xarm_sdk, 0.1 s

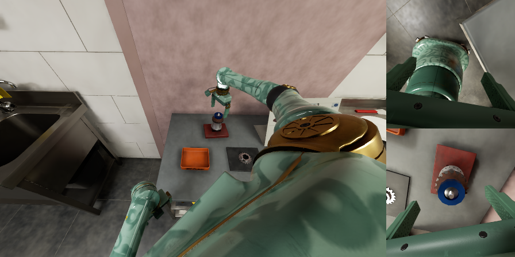R 432 -588 200, -1 0 -100, 97 -24 -1, 110. L 284 -28 44, 0 0 -100, 0 -100 0, 110. Base. Camera 94 -55 695, 50 -47 -73, -69 -73 0
right.set_servo_cartesian([431.6, -588.2, 200.4, -179.6, 0.1, 76.3])
right.set_gripper_position(850)
left.set_servo_cartesian([283.5, -27.9, 44.4, -180.0, 0.0, 0.0])
left.set_gripper_position(850)
base.move(0.0, 0.0, 0.0)

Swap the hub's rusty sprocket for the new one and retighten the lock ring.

right.set_servo_cartesian([431.2, -589.2, 199.8, -179.6, 0.1, 75.8])
right.set_gripper_position(572)
left.set_servo_cartesian([283.8, -27.8, 44.5, -180.0, 0.0, 0.0])
base.move(0.0, -0.2, 0.0)
